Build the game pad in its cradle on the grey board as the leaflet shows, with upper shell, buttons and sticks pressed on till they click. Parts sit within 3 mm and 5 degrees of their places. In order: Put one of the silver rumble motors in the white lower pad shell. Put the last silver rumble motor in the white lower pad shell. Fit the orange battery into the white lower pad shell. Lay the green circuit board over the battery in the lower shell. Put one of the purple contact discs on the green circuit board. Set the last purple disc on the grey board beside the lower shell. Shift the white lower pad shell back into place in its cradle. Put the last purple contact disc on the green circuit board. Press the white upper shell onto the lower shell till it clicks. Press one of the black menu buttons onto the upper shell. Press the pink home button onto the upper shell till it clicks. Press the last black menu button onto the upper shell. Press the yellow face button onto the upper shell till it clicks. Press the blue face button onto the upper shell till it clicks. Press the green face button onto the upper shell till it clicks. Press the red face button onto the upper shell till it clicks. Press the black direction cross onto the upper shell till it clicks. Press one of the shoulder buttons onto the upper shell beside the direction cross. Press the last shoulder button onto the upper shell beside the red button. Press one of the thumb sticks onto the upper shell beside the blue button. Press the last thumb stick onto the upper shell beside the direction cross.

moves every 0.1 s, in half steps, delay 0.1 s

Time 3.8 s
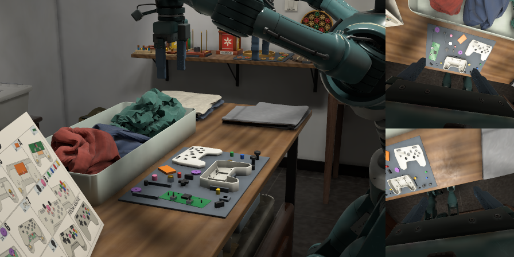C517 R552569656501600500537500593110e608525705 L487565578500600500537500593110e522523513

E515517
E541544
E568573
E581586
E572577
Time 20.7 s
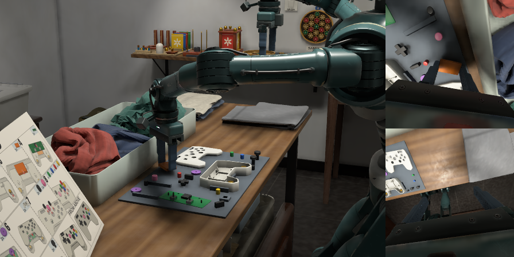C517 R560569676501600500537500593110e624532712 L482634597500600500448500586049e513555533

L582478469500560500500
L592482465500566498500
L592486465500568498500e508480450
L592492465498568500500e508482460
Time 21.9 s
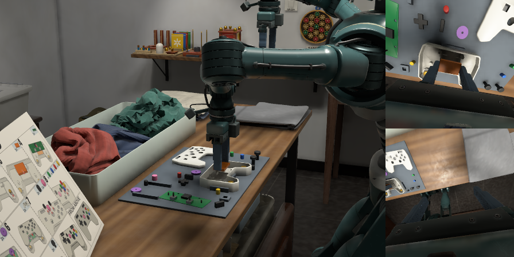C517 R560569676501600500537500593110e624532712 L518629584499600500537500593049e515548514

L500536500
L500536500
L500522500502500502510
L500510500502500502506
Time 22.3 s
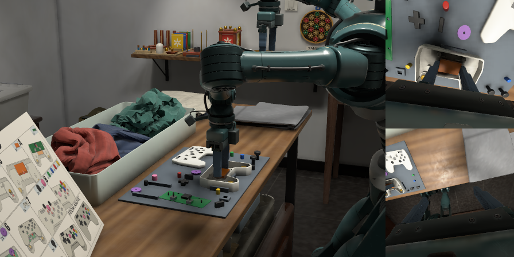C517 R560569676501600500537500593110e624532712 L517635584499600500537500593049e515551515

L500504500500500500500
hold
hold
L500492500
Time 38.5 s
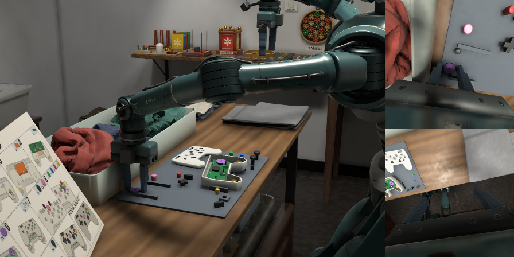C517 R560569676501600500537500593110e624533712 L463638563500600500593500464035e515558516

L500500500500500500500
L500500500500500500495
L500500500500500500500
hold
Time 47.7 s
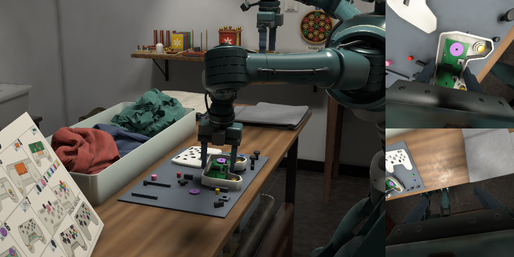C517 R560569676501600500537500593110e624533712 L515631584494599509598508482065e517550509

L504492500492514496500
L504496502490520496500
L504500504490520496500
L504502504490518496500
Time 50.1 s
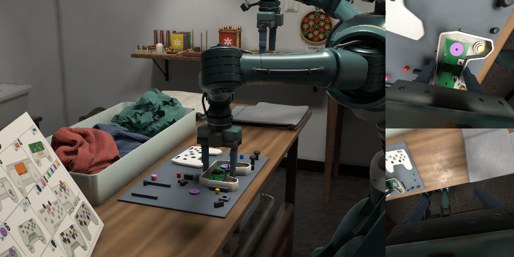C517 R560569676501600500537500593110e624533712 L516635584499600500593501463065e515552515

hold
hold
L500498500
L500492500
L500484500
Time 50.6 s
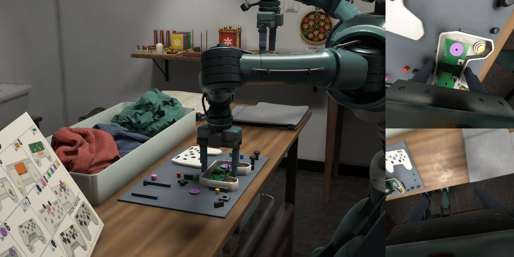C517 R560569676501600500537500593110e624533712 L516635584499600500593500463074e515552515

L500472500
L498466498e504474490
L490468484
L476476466500498500461
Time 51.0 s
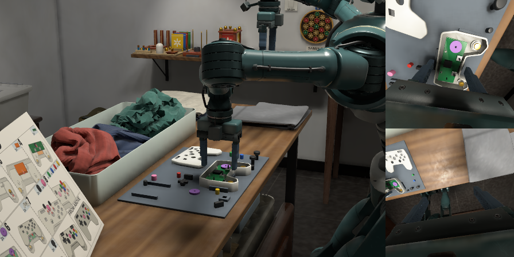C517 R560569676501600500537500593110e624533712 L516629584499600500593501463074e515549514

L461488444
L451502428
L445512420
L445516422e525508440
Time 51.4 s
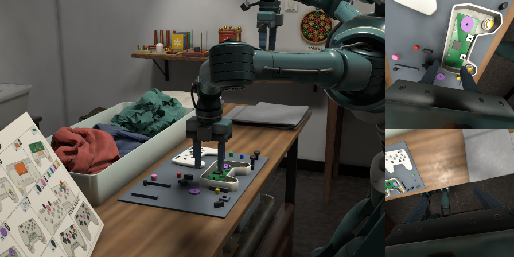C517 R560569676501600500537500593110e624533711 L508628572499600500593500464047e519548504

L457516440e520502458
L472516460
L486512480
hold
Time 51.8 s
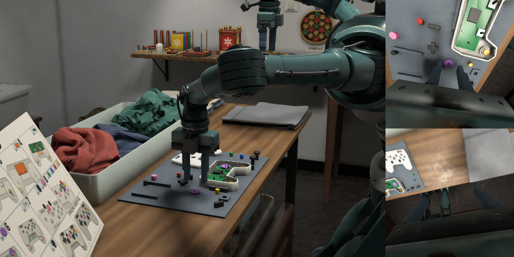C517 R560569676501600500537500593110e624533712 L500631560500600500593500464035e523549495

hold
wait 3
L502498502
hold
hold
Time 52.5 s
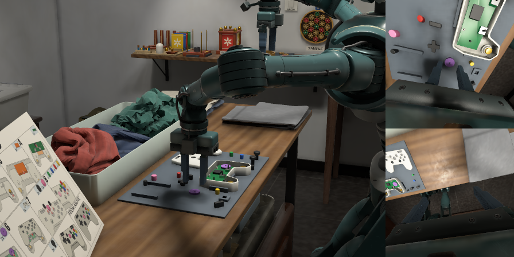C517 R560569676501600500537500593110e624533712 L500631560499600500593500464035e523550494

hold
L500518500
L500536500
L500536498
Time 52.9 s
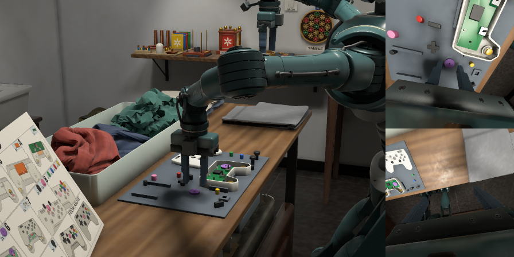C517 R560569676501600500537500593110e624533712 L500633560500600499593500464035e523550494

L498524498
L500512500
L500506500
L500504500
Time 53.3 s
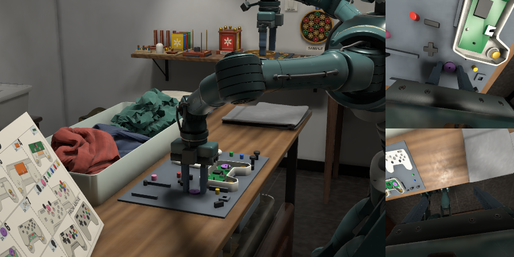C517 R560569676501600500537500593110e624533712 L500638560499600500593500464035e522552496

L500502500500500500488
hold
hold
hold
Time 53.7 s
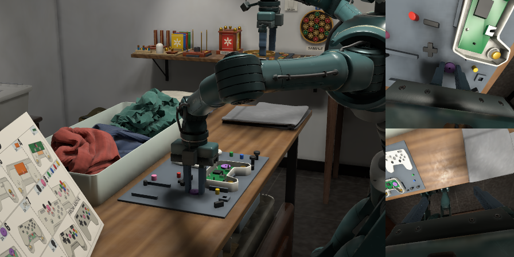C517 R560569676501600500537500593110e624533712 L500638560499600500593500464025e522553496

L500500500500500500497
hold
L500496500
L500478500
L502460502
L512452512
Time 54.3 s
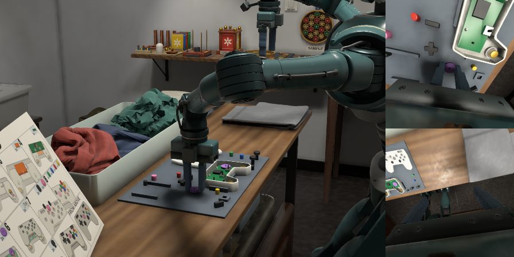C517 R560569676501600500537500593110e624533712 L500635560499600500593500464024e522552495

L526456526
L544472546e486480530
L557490557
L550504548
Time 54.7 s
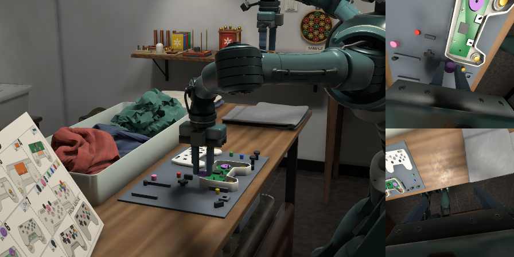C517 R560569676501600500537499593110e624533712 L507628567499600500593501464024e522548497

L534510532
L516508516
L506504506
hold
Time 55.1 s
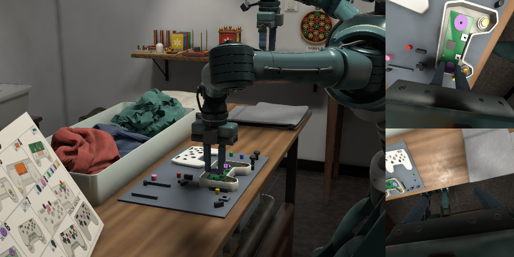C517 R560569676501600500537500593110e624532712 L513629573499600500593501464024e519548503

hold
L500500500
hold
L500506500
L500514500
L500520500
L500520500
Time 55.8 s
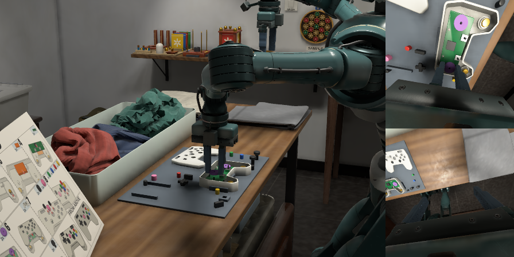C517 R560569676501600500537500593110e624532712 L513631573499600500593501464024e519549503

L500518500
L498512500
L498508500
hold
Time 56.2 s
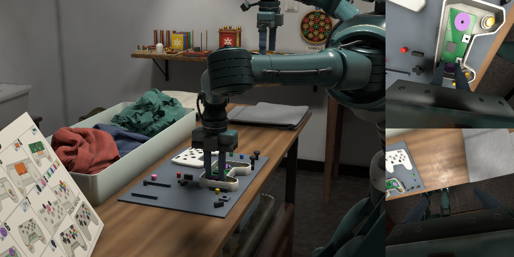C517 R560569676501600500537500593110e624532712 L513634573499600500593501464024e518551504

hold
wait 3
L502502498
hold
hold
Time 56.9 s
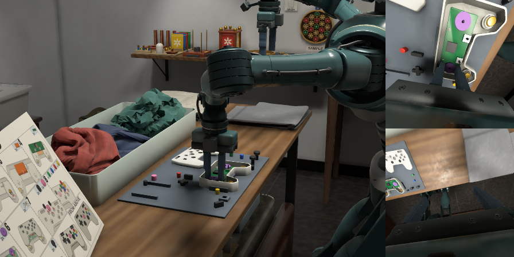C517 R560569676501600500537500593110e624532712 L513635573499600500593501464024e518551504

hold
L500502500500500500507
hold
hold
L498500500
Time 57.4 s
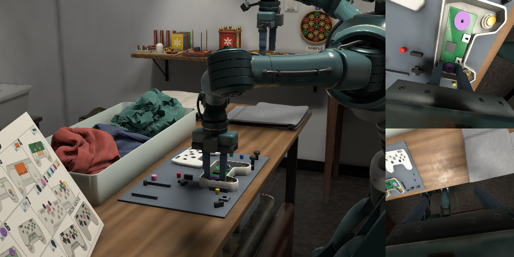C517 R560569676501600500537500593110e624532712 L513635573499600500593501464031e518551504

L498498500
L498494500
L500482500
L500466500
L496462512
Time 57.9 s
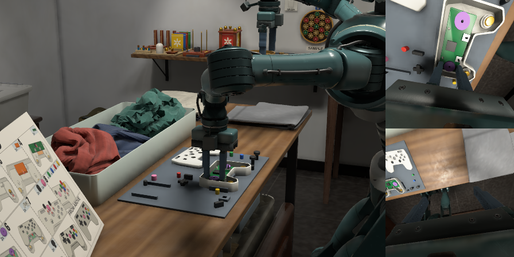C517 R560569676501600500537500593110e624532712 L513632573499600500593501464031e518551504

L492472532500502500500
L485486558500504500540e483488556
L477496582500504500540e477492582
L471502598500504500540
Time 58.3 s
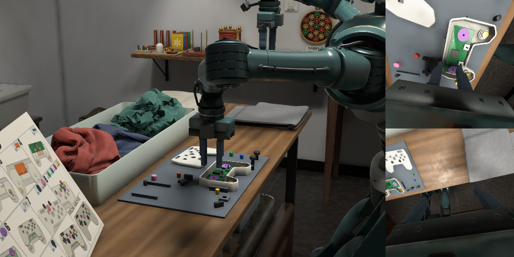C517 R560569676501600500537499593110e624533712 L510627581499600500593501462036e517548509

L471506604500506500534
L471510604500506500500
L471510602500506502500
L473512602500506502500
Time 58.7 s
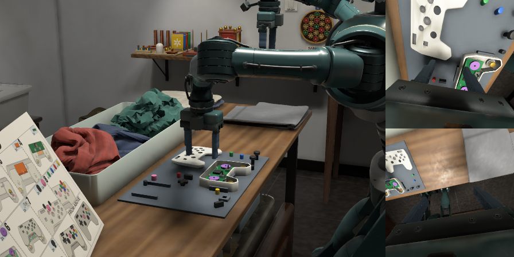C517 R560569676501600500537499593110e624532712 L504628602500600499591500459072e513550530

L471510604502506500500e511522604
L475510590502504500500e515520594
L481508566e517514570
L488508536500502502500
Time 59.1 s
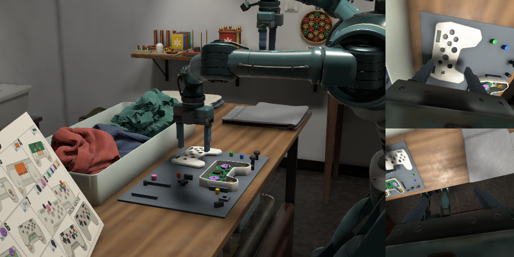C517 R560569676501600500537499593110e624532712 L499631622500600499590500456074e515554551

L494502516
hold
hold
hold
hold
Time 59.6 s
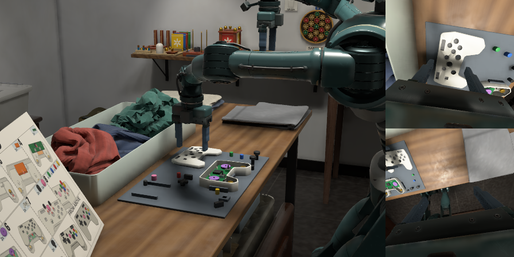C517 R560569676501600500537500593110e624532712 L498631625500600499589500455074e517556556

hold
L498500498
hold
L498500500
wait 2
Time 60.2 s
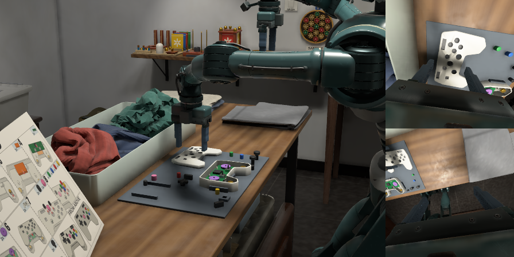C517 R560569676501600500537500593110e624532712 L498631625500600500589500455074e517556556

L500516500
L500530500
L500530500
L500520500
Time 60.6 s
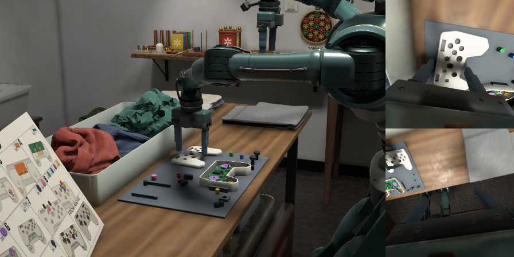C517 R560569676501600500537500593110e624532712 L498635625500600499589500455074e517558556

L500512500
L500508500
hold
hold
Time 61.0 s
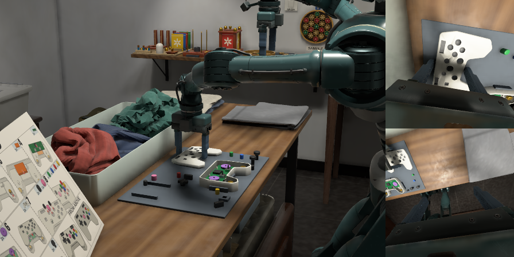C517 R560569676501600500537500593110e624532712 L498637625500600499589500455074e517560557

L498500500500500500460
L498500500500500500460
L500500500500500500460
L502500500500500500460
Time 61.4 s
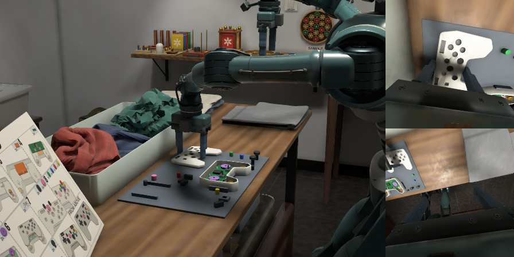C517 R560569676501600500537500593110e624532712 L498638625500600499589500455066e517560557

L500496500500500500490
L500480500500500500490
L500460496500500500490
L510450480500498500500
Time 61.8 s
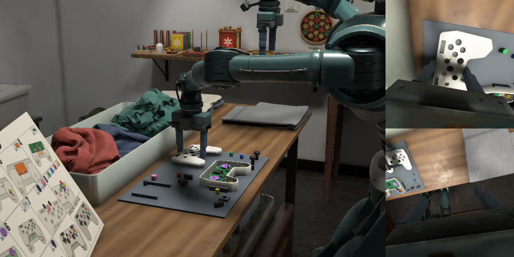C517 R560569676501600500537500593110e624532712 L498635625500600499589500455065e517559557

L520454456500496500500e486460448
L531466430500496500500e483460422
L541480408500494498500e485468406
L547492398500494498500e491476398
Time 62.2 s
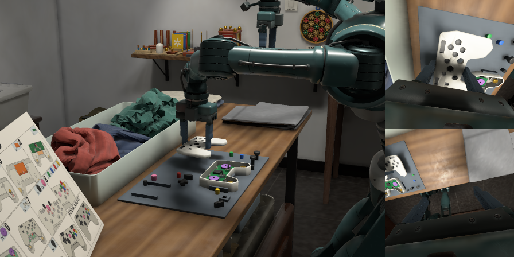C517 R560569676501600500537500593110e624532712 L503627615499600500590501457065e514551546

L547498396500494500500
L547506398498494500500
L545506404498494498500
L535508424498494498500
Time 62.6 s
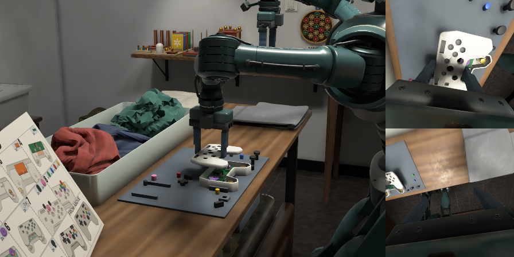C517 R560569676501600500537500593110e624533712 L512626594498600500592502461065e514548525

L524508448
L512504474
hold
hold
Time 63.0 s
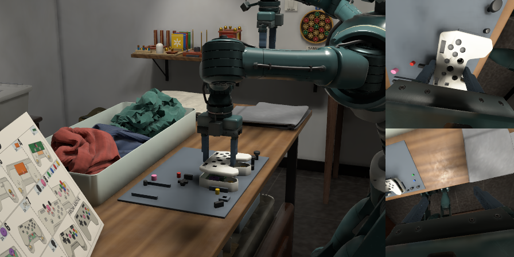C517 R560569676501600500537500593110e624533712 L516627584499600500593501463065e515548514

hold
L500512500
L500522498
L500522498
L500520500
